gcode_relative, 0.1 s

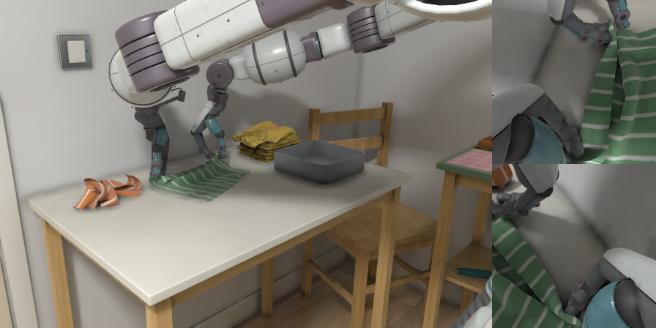R 809 -226 41, -42 -13 -90, 86 26 -44, 10, tips 21 42 154, 30 72 154, 6 72 154. L 835 -8 39, -27 32 -91, -60 68 42, 10, tips 22 -42 154, 30 -72 155, 6 -72 154. Camera -117 753 439, 61 -73 -30, -77 -64 0

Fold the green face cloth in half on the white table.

T1 G91 G1 X0.4 Y-0.3 Z-0.2 A0.0 B0.0 C0.0 S12.8
T1 M100 (thumb) 0.0 -2.5 -0.7
T1 M100 (index) 0.0 2.0 0.0
T1 M100 (middle) 0.0 2.2 0.0
T2 G91 G1 X1.0 Y-0.3 Z0.0 A0.0 B0.0 C0.0 S14.0
T2 M100 (thumb) -0.8 1.3 -0.9
T2 M100 (index) 0.1 -2.1 0.0
T2 M100 (middle) 0.0 -2.1 -0.1
